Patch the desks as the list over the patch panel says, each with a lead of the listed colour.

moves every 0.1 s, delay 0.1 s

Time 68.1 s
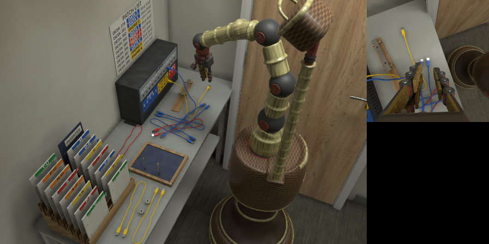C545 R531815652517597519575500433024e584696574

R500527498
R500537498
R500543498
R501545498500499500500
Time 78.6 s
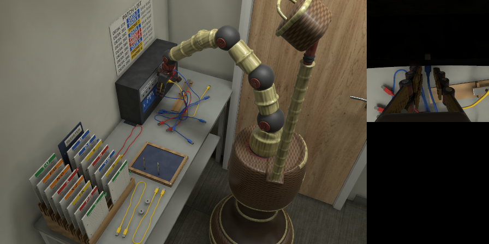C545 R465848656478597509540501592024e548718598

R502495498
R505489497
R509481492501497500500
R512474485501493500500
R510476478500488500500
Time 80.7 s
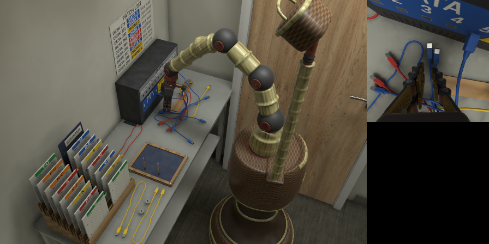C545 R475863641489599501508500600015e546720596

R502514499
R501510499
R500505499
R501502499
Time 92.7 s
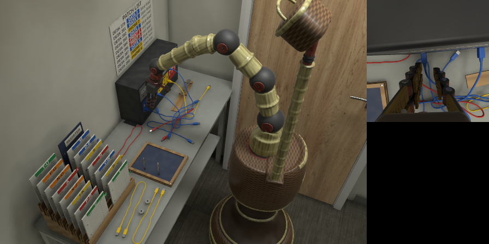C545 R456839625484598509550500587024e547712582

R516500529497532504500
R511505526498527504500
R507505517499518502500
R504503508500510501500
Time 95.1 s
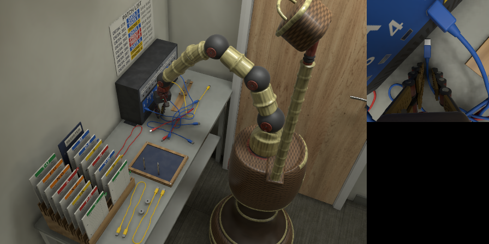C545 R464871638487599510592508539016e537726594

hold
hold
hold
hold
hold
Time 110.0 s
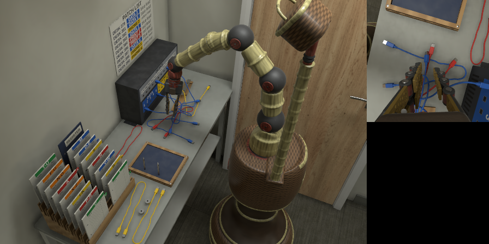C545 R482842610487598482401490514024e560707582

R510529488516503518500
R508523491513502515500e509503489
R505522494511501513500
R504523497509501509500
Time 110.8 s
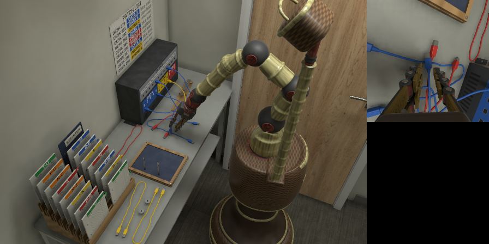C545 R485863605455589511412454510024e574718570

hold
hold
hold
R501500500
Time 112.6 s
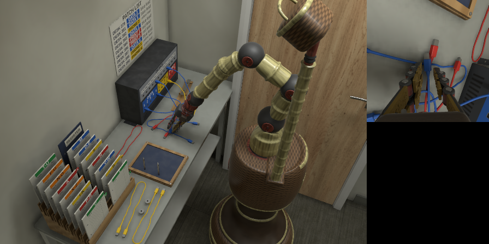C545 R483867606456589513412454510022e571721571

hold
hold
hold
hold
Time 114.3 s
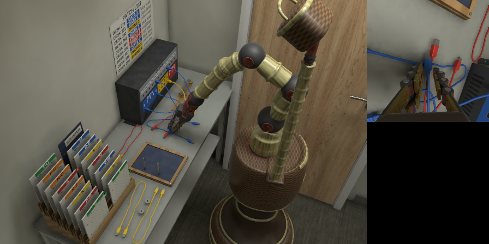C545 R483867606455589513412454510023e571722571

hold
hold
R500500500501500502497
R499501500502500503500
R500501500502501504500
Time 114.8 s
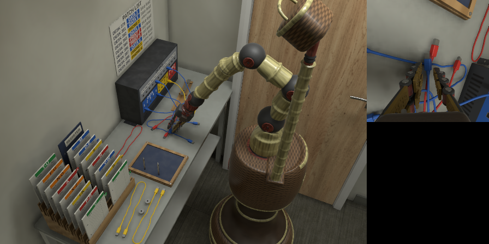C545 R483867606454588513412453510023e573723570

R500500500502501504500
R500500500
hold
hold
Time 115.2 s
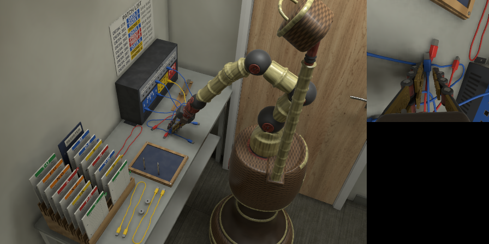C545 R483868606450585516415449509020e578728567

hold
hold
hold
R501499501500500501480
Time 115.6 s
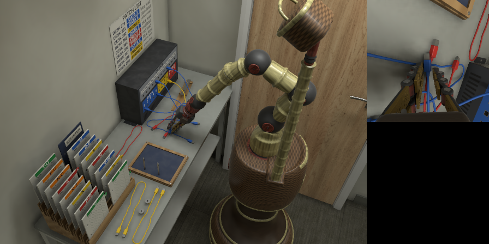C545 R482868606451586516415449509020e578728567

hold
hold
hold
hold
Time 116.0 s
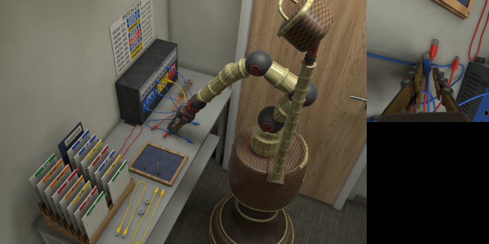C545 R482868606450585516415448510020e579729567

hold
hold
hold
hold
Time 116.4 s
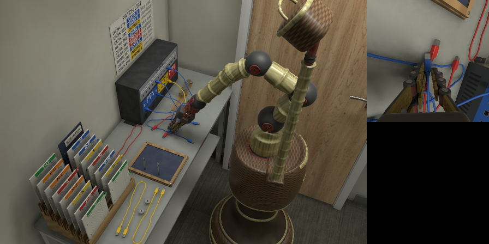C545 R482868606450585516415448509014e579729567

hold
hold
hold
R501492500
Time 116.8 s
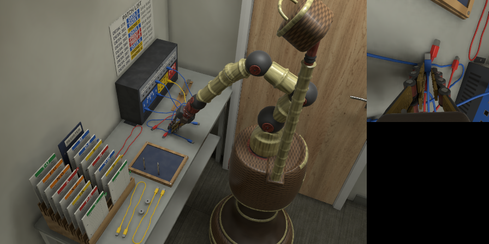C545 R482868606450585516415448509013e579729567

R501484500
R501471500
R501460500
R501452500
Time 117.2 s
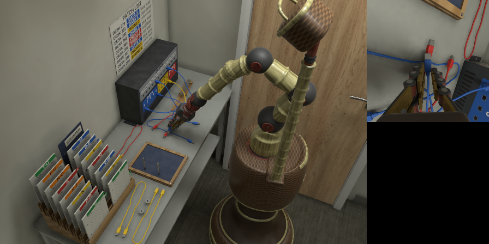C545 R482862606450585516415448509013e579723567

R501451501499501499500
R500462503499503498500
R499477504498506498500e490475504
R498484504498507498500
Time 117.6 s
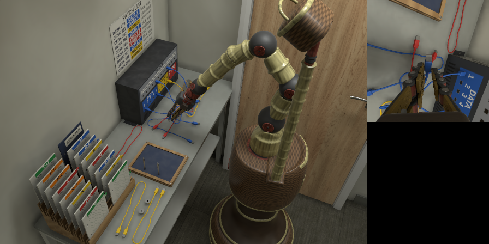C545 R483842606451586517415449511015e578703567

R499482504498507498500
R499488506497510497500
R498493509496514496500
R498494511495516496500
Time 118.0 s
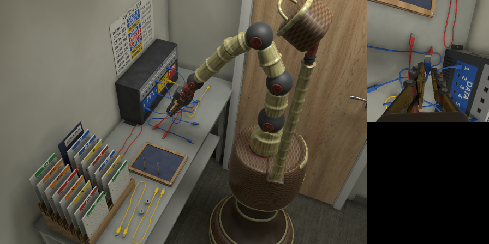C545 R482837608457588519415453523013e575696568

R498494512495517496500
R498495514494520495500
R496497520490528494500
R494498526486536494500
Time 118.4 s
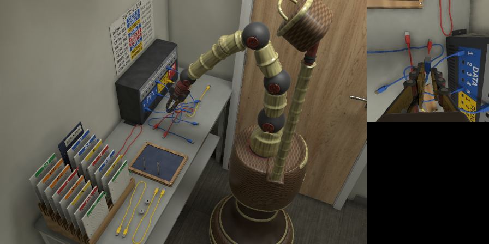C545 R480835613469593521421462549013e571697569

R495500529484540496500
R496500529483540498500
R498499529484539501500
R498499529484538503500
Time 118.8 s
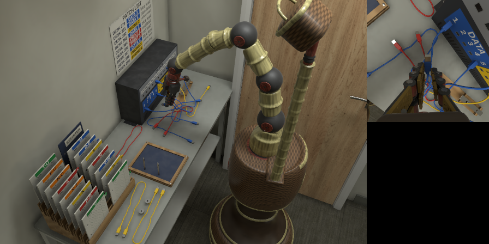C545 R478835623484598514454481587013e561701578

R498500528485537506500
R497502527486535508500
R494508524490530508500
R489515521493522507500
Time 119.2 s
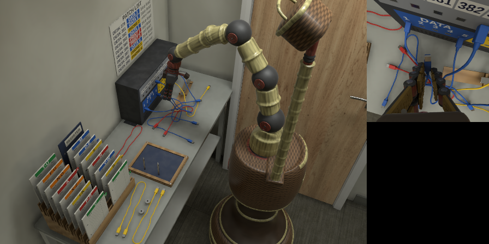C545 R476836637481598497517507598012e558706589

R484522516496513505500
R482525512499506502500
R486519506
R491511502501500501500
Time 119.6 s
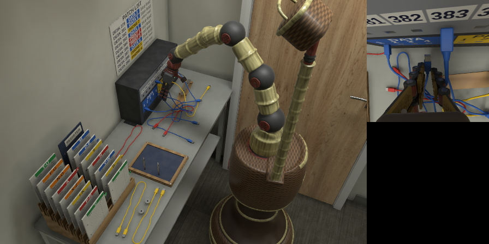C545 R470844645473596494538516591012e552712598

R497503500
hold
hold
hold
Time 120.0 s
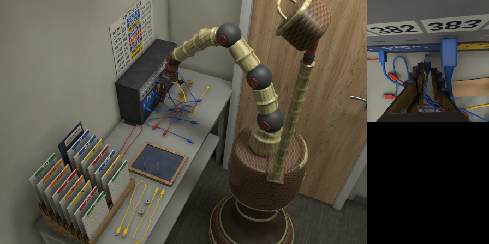C545 R467848646473596495539516591012e550714599

R502499499
R503499498502500499500
R504500497504499496500
R504501496506499494500
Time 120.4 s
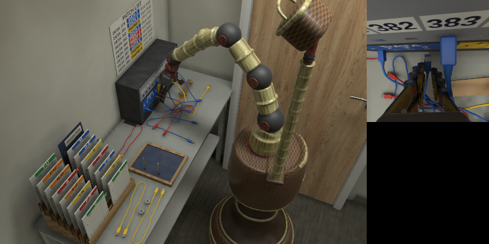C545 R467849646473596496539514591012e550714598

R501503497507500493500
R498503499507500494500
R497501500505499496500
R498499500503499498500
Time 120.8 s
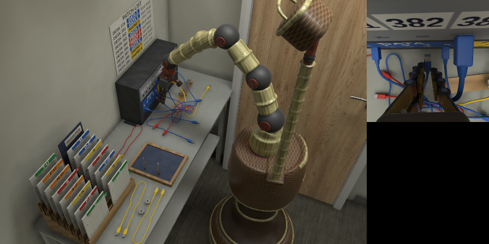C545 R468850646482598504539504592012e546715596

R500499500
hold
hold
hold
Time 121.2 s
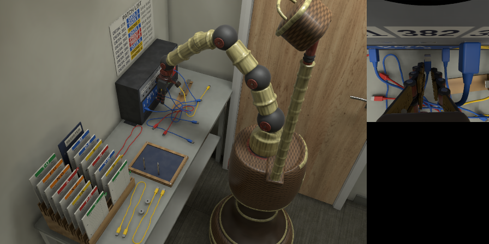C545 R467851646484598508538499592012e545715595

R498500500
R495501502
R495500502
R496498502
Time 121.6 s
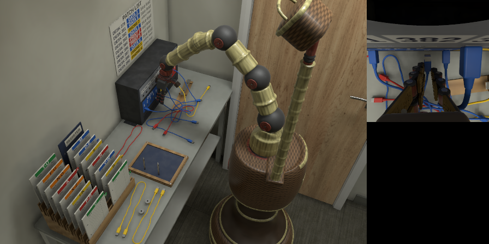C545 R465852647485599507538499592012e544716596

R497497501
R498498500
R499498500
R499497500
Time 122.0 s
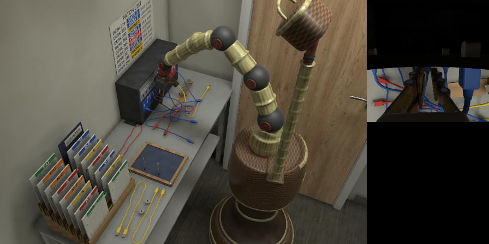C545 R464852647484598507538499592012e543717596

R501491499
R502485499
R501487499
hold
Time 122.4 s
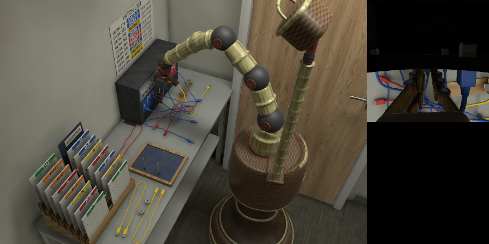C545 R464849647485599507538499592013e544716596

R498497500
R497498501
hold
hold
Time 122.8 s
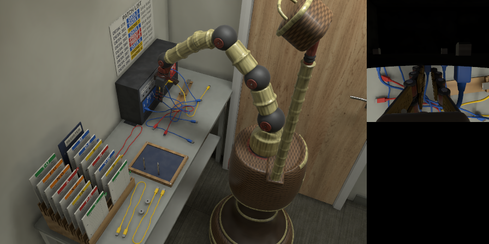C545 R464848647485599507538499592012e544716596

R497497501
hold
R499496500
R500495499500500500500
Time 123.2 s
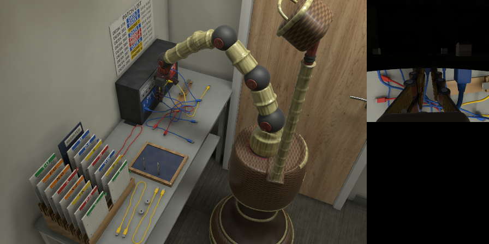C545 R464848647485599507538499592012e544716596

hold
R500495500
R499496500
R498496501
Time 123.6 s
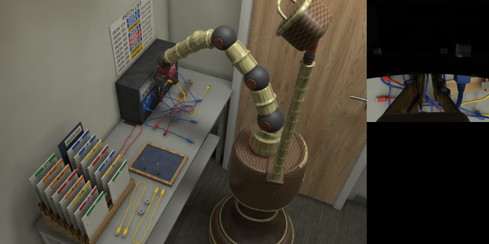C545 R464847647486599507538499592012e544716596

R496497501
R495498502
hold
hold
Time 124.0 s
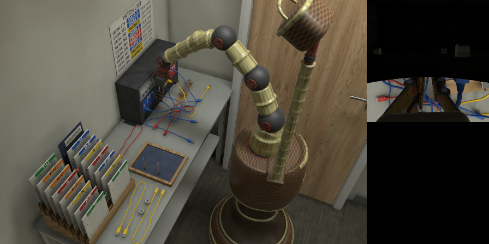C545 R464847647486599506538499592012e544716596

hold
hold
R498495500501500501500
R500494500500500500500
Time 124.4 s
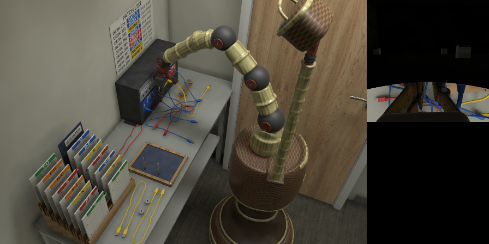C545 R464848647487599506538499592012e544716596

R500494499
R500495500
R499495500
R497496501
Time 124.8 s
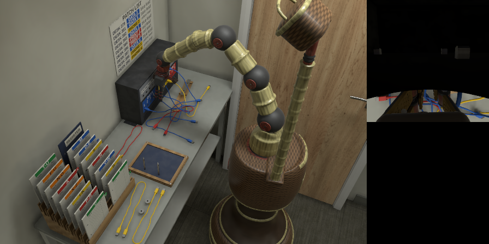C545 R464847647487599506538499592012e544716596

R496498501
R495498502
hold
hold
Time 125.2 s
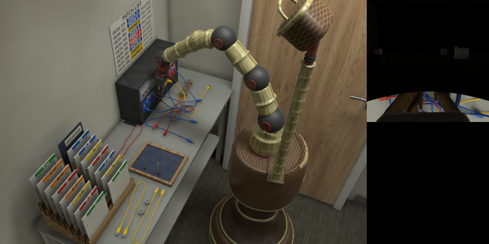C545 R464847647488599506538499592012e543716596

hold
hold
R496496502501500501510
R496496502501500501507
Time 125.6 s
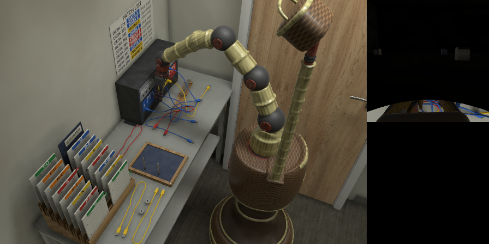C545 R464847648488599506538499592012e543717596

hold
hold
hold
hold
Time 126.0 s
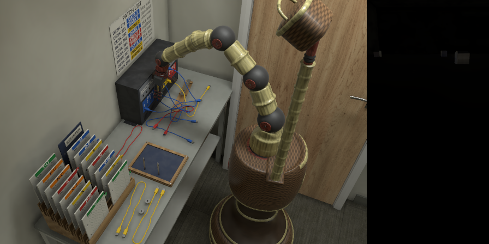C545 R463847648488599506538499592019e543717596

R500496500
hold
hold
R500498499501501502500
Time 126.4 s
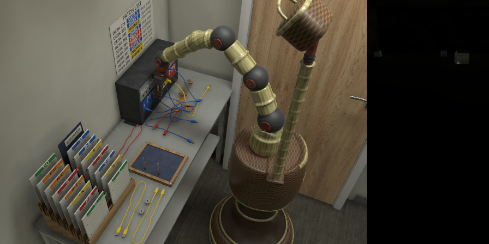C545 R463847648488599506538499592020e543717596

R501498499501501504500
R502499498502501505500
R503500498502502506500
R503500498501502505500
